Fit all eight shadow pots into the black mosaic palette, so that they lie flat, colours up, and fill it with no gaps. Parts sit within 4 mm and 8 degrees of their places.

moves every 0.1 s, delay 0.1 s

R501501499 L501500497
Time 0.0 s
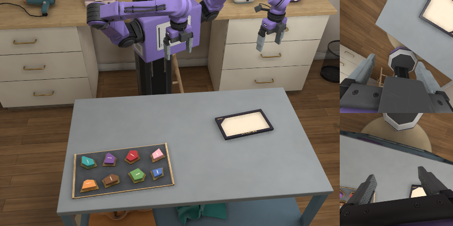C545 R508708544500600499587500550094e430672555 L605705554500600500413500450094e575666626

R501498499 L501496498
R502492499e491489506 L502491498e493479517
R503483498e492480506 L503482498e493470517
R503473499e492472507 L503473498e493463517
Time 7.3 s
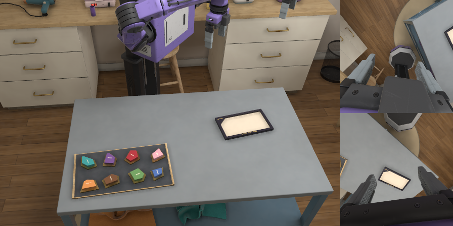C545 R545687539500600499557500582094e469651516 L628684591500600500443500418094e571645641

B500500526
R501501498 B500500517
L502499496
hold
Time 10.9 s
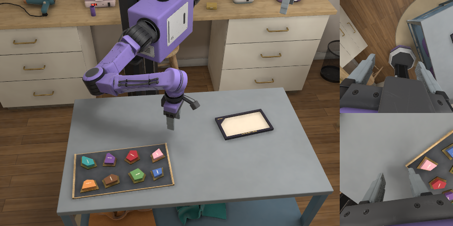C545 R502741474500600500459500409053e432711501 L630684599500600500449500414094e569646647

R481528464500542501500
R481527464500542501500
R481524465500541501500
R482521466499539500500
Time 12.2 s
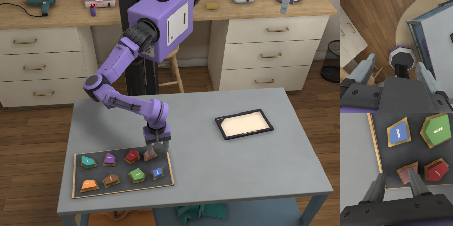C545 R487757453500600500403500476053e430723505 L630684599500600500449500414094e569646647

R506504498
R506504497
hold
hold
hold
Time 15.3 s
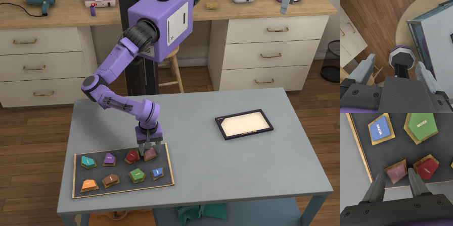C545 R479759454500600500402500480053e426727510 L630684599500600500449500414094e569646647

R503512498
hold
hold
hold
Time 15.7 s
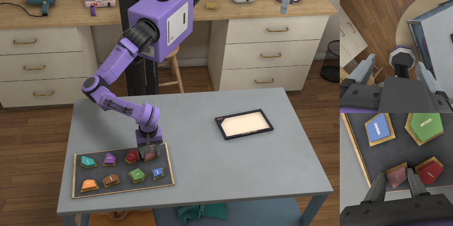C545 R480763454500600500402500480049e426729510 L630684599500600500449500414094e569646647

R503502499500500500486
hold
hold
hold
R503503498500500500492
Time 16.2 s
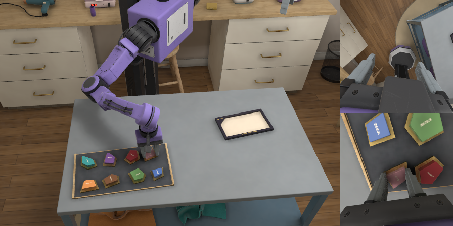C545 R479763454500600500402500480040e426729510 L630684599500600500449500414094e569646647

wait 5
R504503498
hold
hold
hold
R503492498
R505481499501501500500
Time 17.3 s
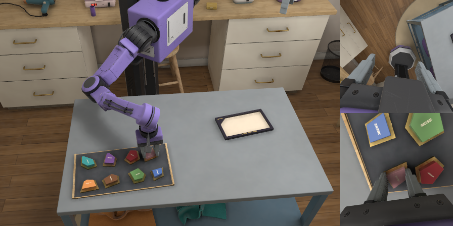C545 R480763454500600500402500480040e426729510 L630684599500600500449500414094e569646647

R513476502501506500500
R525480507501513500500
R542488513500523500500e504488493
R556493517500531500500e507481489
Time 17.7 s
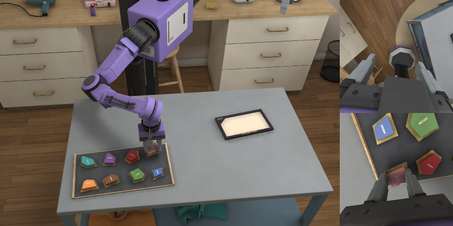C545 R484755456500600501401500489040e427725508 L630684599500600500449500414094e569646647

R565498521500536500500e511471485
R568500522500538499500e513461484
R568502523500538499500e518454484
R567502523500539499500e523450486
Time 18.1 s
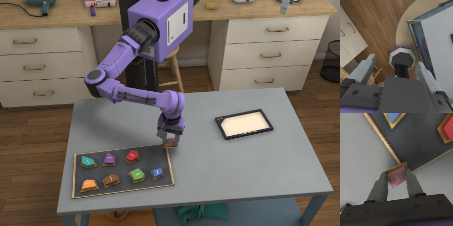C545 R503753462499600500405499530040e433713501 L630684599500600500449500414094e569645647

R566502523501539499500e531455488
R566502522501539499500e535462491
R565502523501539499500e536471494
R564502523500539499500e537477496
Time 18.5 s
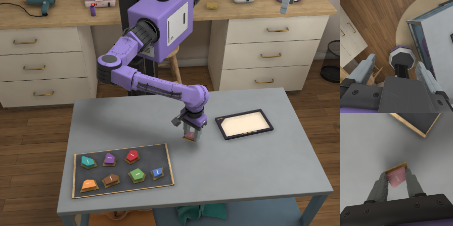C545 R524753470499600500428499569040e447692495 L630684599501600500449500414094e569646647

R563501523500539499500e538483498
R563502523500539499500e539486500
R563503522500539499500
R561505521500537499500
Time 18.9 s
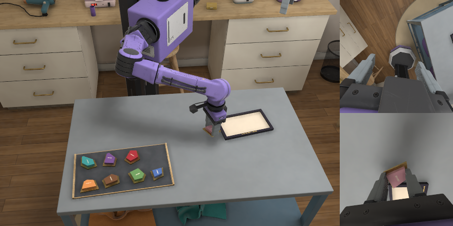C545 R544754479499600500465500594040e466684494 L630684599501600500449500414094e569645647

R551507517500531499500
R539509512500523499500
R523510506500514499500
R512509502
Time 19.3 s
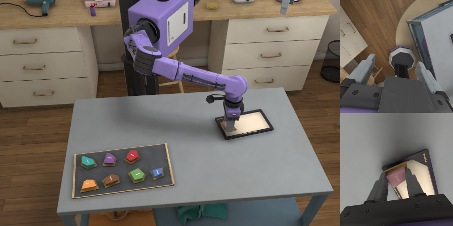C545 R560755485500600500499500600040e483683496 L630684599500600500449500414094e569645647

hold
R502504498
hold
hold
R502505498
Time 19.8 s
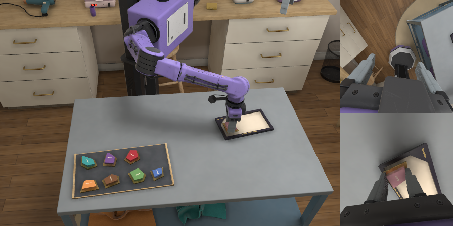C545 R561757485500600500502500600040e485684496 L630684599500600500449500414094e569645647

R502508498500499500500
R502512498
R502512498
R502512498
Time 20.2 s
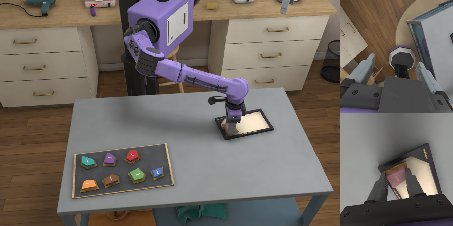C545 R562759485500600500501500600040e485685496 L630684599500600500449500414094e569646647

R502511498
R502508497
R501506497
R501505497
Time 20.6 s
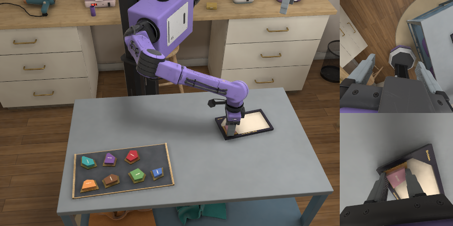C545 R562762485501600500501500600040e486686496 L630684599500600500449500414094e569646647

hold
R502504498
hold
hold
R502503498500500500510
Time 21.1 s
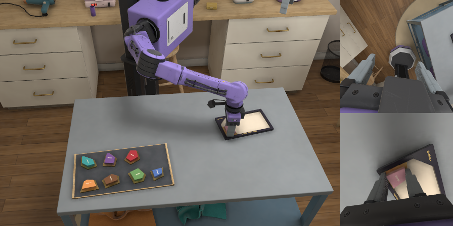C545 R561763485500600500501500600040e486687496 L630684599500600500449500414094e569645647

R502503498500500500503
R502500498
R501486498
R500472498
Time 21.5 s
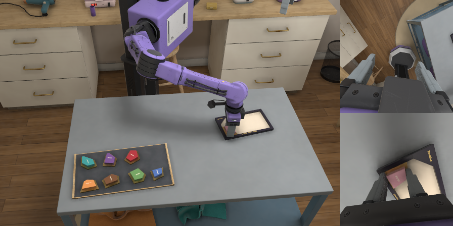C545 R561763485501600500501500600043e486687496 L630684599500600500449500414094e569646647

R491470495500501500500
R479477492500503501500
R461488486500505501500
R448494482501506501500
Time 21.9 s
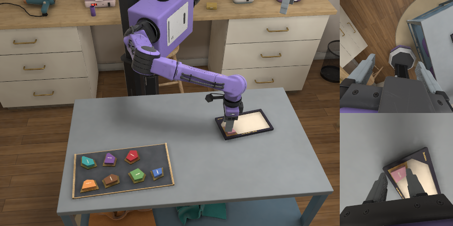C545 R557754484501600500503500600043e481683496 L630684600500600500449500414094e569646647

R440498480501506500500
R437501480501506501503
R437502480500506501500
R438503479500507501500
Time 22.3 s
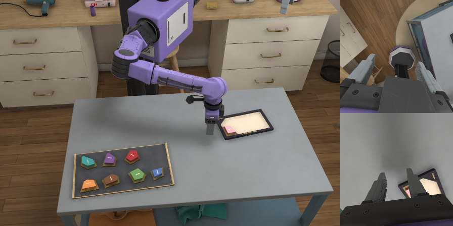C545 R537752477501600500510500599046e462685494 L630684599500600500449500414094e569646647

R439503480500507501500
R440504481500506501500
R441504481500506501500
R440504481501506501500
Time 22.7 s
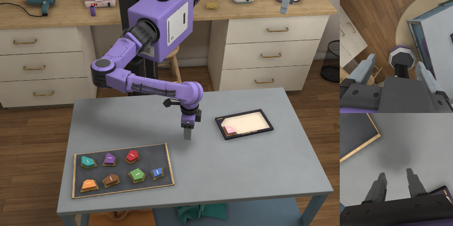C545 R515752471502600499517500598046e441698497 L630684599500600500449500414094e569646647

R439503480501507502500
R436502480501508502500
R435502479500508502500
R434502479500508502500
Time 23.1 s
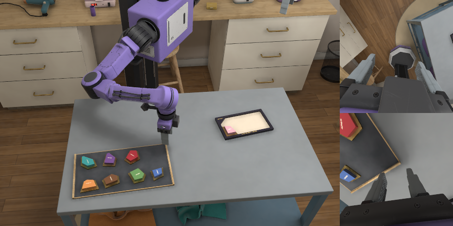C545 R494752465502600500525499597046e429718505 L630684599500600500449500414094e569646647

R434502479500507502500
R435502480500507502500
R435502480500507502500
R435502479500507502500
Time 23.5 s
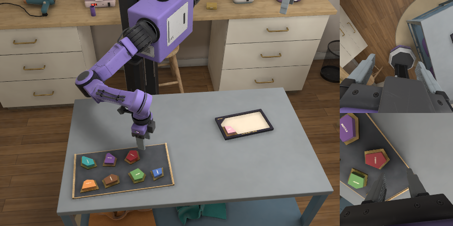C545 R471752459501600500533499594046e420724514 L630684599500600500449500414094e569646647

R435501479500507502500
R435502479500507501500
R435502480500507501500
R434503480500507501500
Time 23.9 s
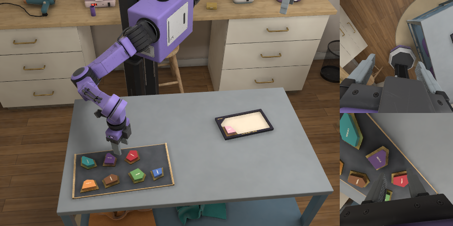C545 R449752453501600500540499591046e414724520 L630684599500600500449500414094e569646647

R435505480500506501500
R438508480500506501500
R449513484500505501500
R462516487500504501500
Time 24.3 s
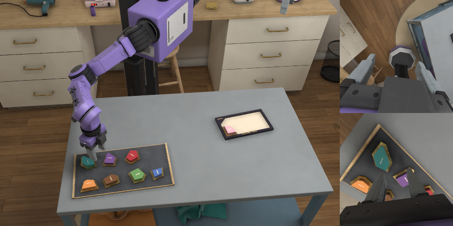C545 R428753447501600501547499588046e411723522 L630684599500600500449500414094e569646647

R478513492
hold
R497503498499501501500
R500502499
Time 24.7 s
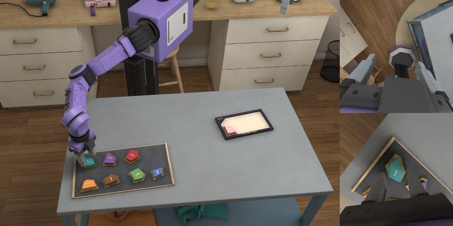C545 R420757445500600501549499587046e411723523 L630684599500600500449500414094e569646647

hold
hold
R501507498
R502512498500499500500
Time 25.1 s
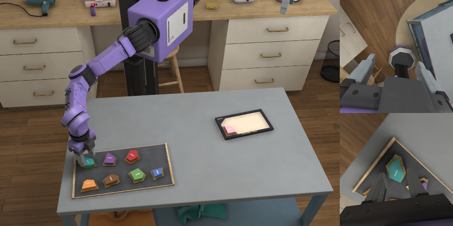C545 R420757445500600500550500587046e411723523 L630684599500600500449500414094e569646647

R502516499
R501517499500499500497
R501514499
R501511499
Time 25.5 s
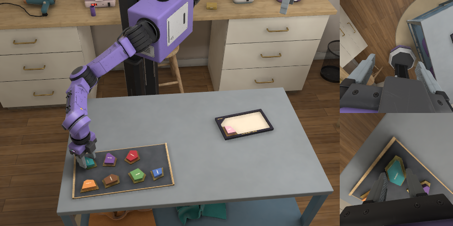C545 R420761444500600500549500587043e412725523 L630684599500600500449500414094e569646647

hold
hold
hold
R501502499501500500486
hold
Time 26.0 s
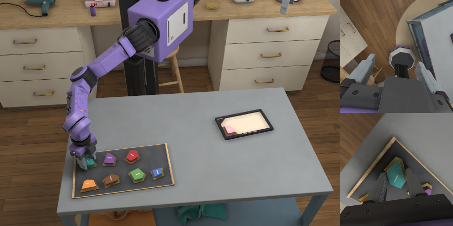C545 R420763444500600500549500587043e412727524 L630684599500600500449500414094e569646647

hold
R501502499500500500500
hold
R501502499500500500493
R501502499500500500504
hold
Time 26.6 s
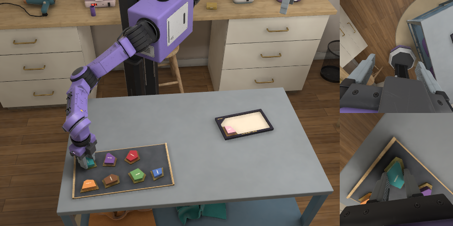C545 R420763444500600500549500587034e412726524 L630684599500600500449500414094e569646647

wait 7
R501490499
R503479500
R512474503500497500500
R524479508500494500500
R541487515500489500500
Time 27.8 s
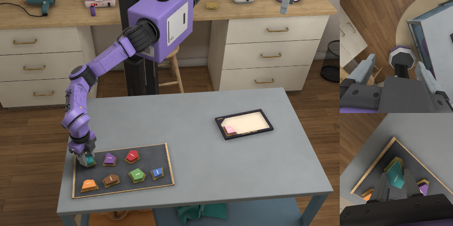C545 R421758445500600500549500587034e411724523 L630684599500600500449500414094e569646647

R555493520501485500500
R564497523501482500500
R568500525501482500500
R568501525501482499500
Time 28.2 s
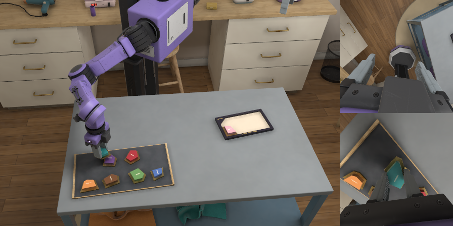C545 R436753451499600499535501594034e411723524 L630684599500600500449500414094e569646647

R568502525501482499500e500501500
R568502525501481499500
R569503525501481499500
R569503525501481499500
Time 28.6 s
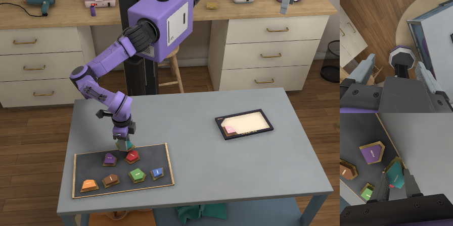C545 R458753459499600500514501599034e413723521 L630684599500600500449500414094e569646647

R570502524501481499500
R570502524500481499500
R570502524500481499500
R570502525500482499500
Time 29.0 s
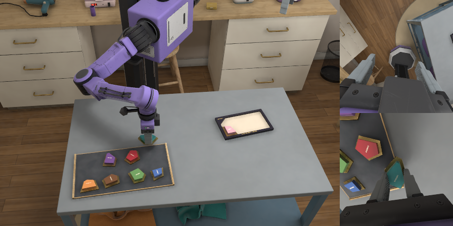C545 R481753467499600500493500600034e419721513 L630684599500600500449500414094e569646647

R571502525501481499500
R572502525501481499500
R572503525501481499500
R571502524501481498500
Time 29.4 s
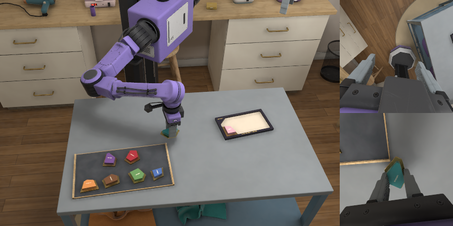C545 R503753476499600500472500596034e430713503 L630684599501600500449500414094e569646647

R570501524501482498500
R569501524501482498500
R568502525500482499500
R568502524500482499500
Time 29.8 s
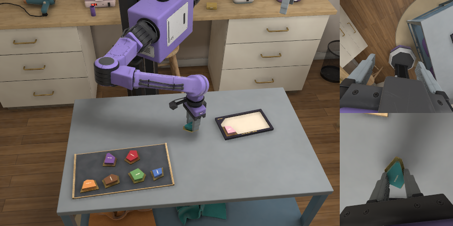C545 R525753484499600500452500588034e447692495 L630684599501600500449500414094e569646647

R569502524500482499500
R568503523501482499500
R565505523501483499500
R555507519501486499500
